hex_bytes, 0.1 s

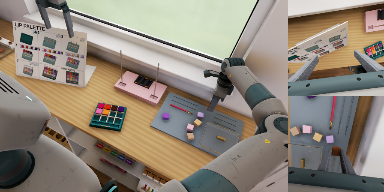R 383 731 582, 1 100 0, 44 0 90, 28. L -369 496 820, 0 100 0, 89 0 -45, 128. Base. Camera 813, 4 76 65, 100 -6 0

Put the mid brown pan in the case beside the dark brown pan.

8606ED7D880E8087F0FF2800800800800800800000800800800
